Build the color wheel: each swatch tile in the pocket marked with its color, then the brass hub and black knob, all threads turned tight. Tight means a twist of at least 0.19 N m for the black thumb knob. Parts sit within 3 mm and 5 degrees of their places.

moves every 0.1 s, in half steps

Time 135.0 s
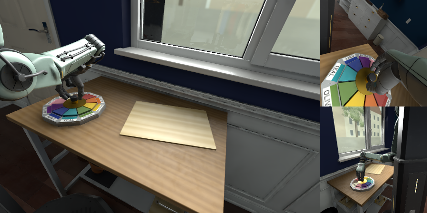C533 R406593395500600500400500504041t520526649i531586650m508586650r486548580e422534314

R500500500500502500500t500505500i500496500m500495500
Ri500496500m500495500
R500500500500502500500t500504500i500496500m500495500
R500500500500504500500t500504500i500496500m500495500
R500500500500506500500t500504500i500496500m500495500
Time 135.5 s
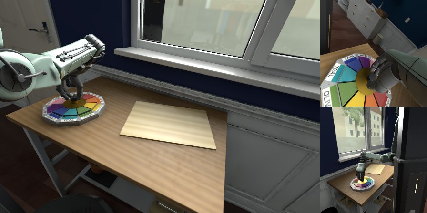C533 R406593395500600500400500506029t520532649i531580650m508579650r486548580e422534314

R500500500500508500500t500499500i500496500m500494500
R500500500500510500500i500496500m500494500
R500502500500518500500i500496500m500500499
R500504500500528500500i500495500
R501504497500534500500t500506499i500498499m500496498
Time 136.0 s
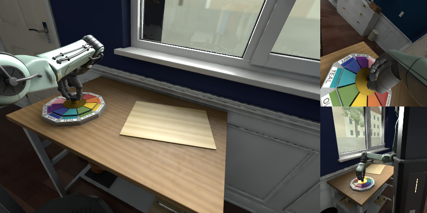C533 R406593395500600500402500521026t519530649i531575650m508576650r486548580e421534310

R502502499500536500500t501517496i499494498m500490497r500500497
R500502500500540500500t503526492i498490496m499485495r500500496
R500504500500548500500t503528491i498488496m499484494
R500504500502552499500t503524493i498490497m499486495r500500497
R499502498502554499500t503527491i498489496m500486494r500500497
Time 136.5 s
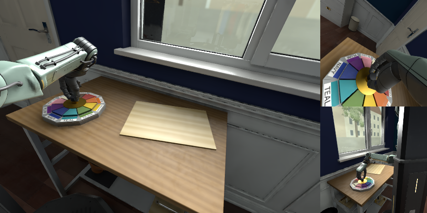C533 R406593395500600500420500559021t520534648i531574649m508573650r487548576e419535297

R499502498502554499500r500500497
R500504500500554500500r500501497
R499504498500554500500m499485493r500501497
R499506498502554499500
R499506498502552499500r500501497
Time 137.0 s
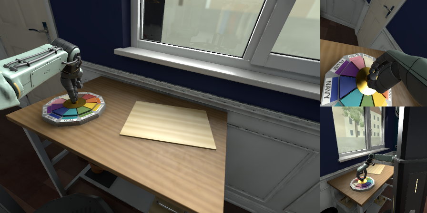C533 R406594395500600500460500592021t520534648i531574649m509574650r486549571e418533284

R499506498499548498500
R499506498499542498500
R499506498500538500500r500501498
R499506498500536500500
R499506498499536498500
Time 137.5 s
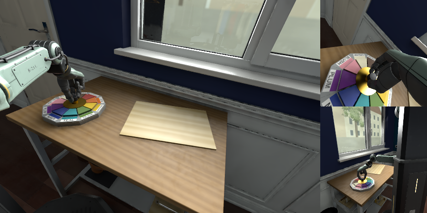C533 R407594395500600500499500600021t520534648i531574649m509574650r486551567e422532280

R499508498499536498500
R499508498500536500500
R499508498500536500500
R497508499497536499500
R497508499497536499500
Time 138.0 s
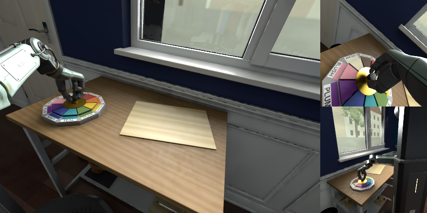C533 R407594395499600500533500595021t519534648i531574649m509574650r486551567e425533283

R499508498499538498500
R499508498499538498500
R497508499497536499500
R499508498498536501500
R499506498498538501500
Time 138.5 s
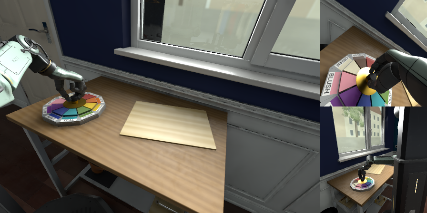C533 R407594395499600501563500578020t518534648i531574649m509574650r486551567e425534289

R497506499497538499500t504526492i498489497m498484493r500501500
R497508499497536499500
R499508498497536499500
R499506498497538499500
R499506498497538499500t507525492m500483492
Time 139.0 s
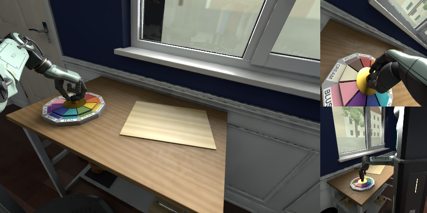C533 R406594396500600501586500551020t517535648i531573649m507574650r486552567e421535299

R499506498497526499500
hold
hold
R499506496498502501500t509526492
R499506498498512501500
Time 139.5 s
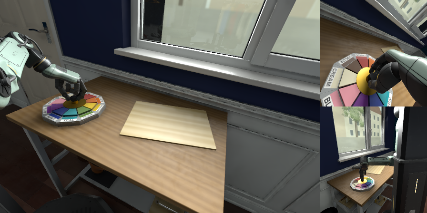C533 R406594396500600501591500541020t516535648i531573649m509575650r486552567e419535302

R499504498497524499500
R499504496497530499500
R499504498497532499500
R499504498498524501500t510525492m498481491
R499504496498512501500
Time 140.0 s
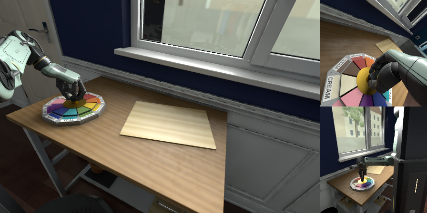C533 R407594396500600501598500519020t516535648i531572649m508575650r486552567e416534308

hold
hold
R499504496497506499500t512526492i498491497
R499506496497516499500
R499506496498524501500
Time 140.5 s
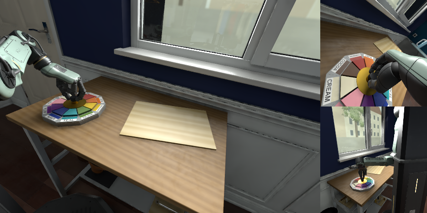C533 R407594396500600501599500514020t519535648i531572649m507575650r486552567e415534310

R498504494498526501500
R498502494498522501500t505525492
R498502494498514501500
hold
hold
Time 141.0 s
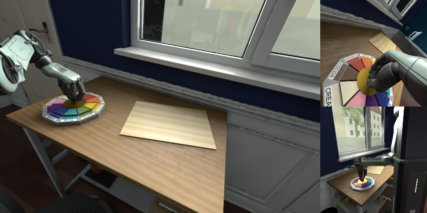C533 R407594396501600501600499499018t522535648i530570649m507574649r486552567e413534314

R499500498500500500500
Rt503525492i499494498
hold
hold
R500500500500500500500
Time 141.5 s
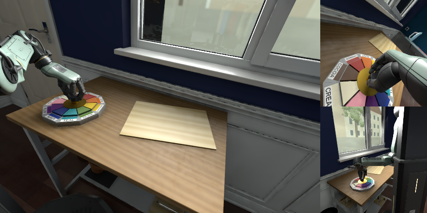C533 R407594396501600501600499500018t521535648i530570648m507574649r486552567e413534314

hold
hold
hold
Rt502522493i499496499m500484493
Rt501509498i500498500m500493498
Rt500499500i500501500m499500500
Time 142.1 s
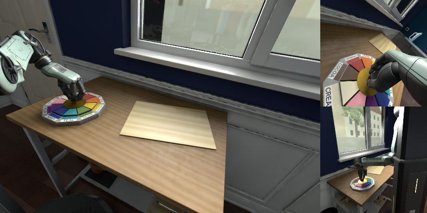C533 R407594396501600501600499501020t521534649i531570649m507575650r486552567e413534314

Rm499500500
Rm500501500
Rt501500500i500501500
Rt501499500i500503500m500502500
Rt500495499i500509500m500507499r500499502
Rt499491500i500515501m501512500r500497507
Rm501510500r500497508
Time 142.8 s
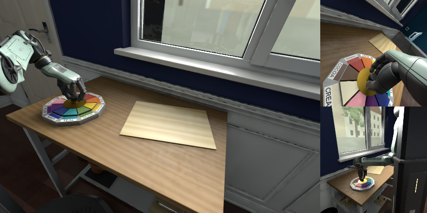C533 R407594396501600501600499500035t521528648i531580649m507583649r486551570e413534314

Rt499496500r500498508
Rm500501500r500499506
hold
Rt499500500r500500502
hold
Rr500500501
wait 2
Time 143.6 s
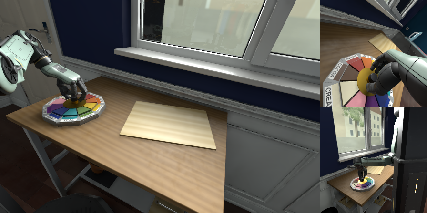C533 R407594396501600501600499500045t519524648i531587650m508588650r487548580e413534314

R499498496498500501500
R497496492497498503500
R498484494499488503500
R499470498500476500500
R499462498500468500500
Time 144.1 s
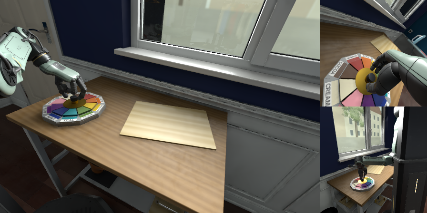C533 R406590395500600500600500510045t519524648i531587650m508588650r487548580e415534311

R499458498500464500500
R500456500499462498500
R500456500500462500500
R500458500500466500500
R500462500500470500500
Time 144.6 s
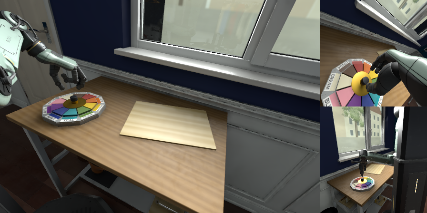C533 R406580395500600500591500540045t519524648i531587650m508588650r487548580e419535302

R500474500500478500500
R500486500500488500500
R500494500500494500500
hold
hold
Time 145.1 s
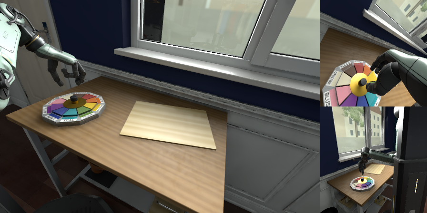C533 R406574395500600500584500554045t519524648i531587650m508588650r487548580e420535300

hold
hold
hold
hold
hold
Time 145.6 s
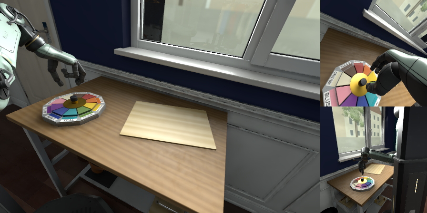C533 R406575395500600500584500554045t519524648i531587650m508588650r487548580e420535300

hold
hold
hold
hold
hold
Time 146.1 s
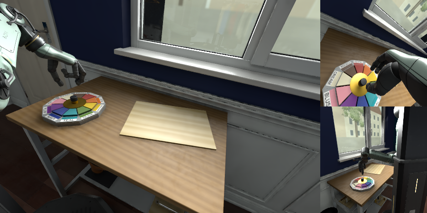C533 R406575395500600500584500554045t519524648i531587650m508588650r487548580e420535300

done
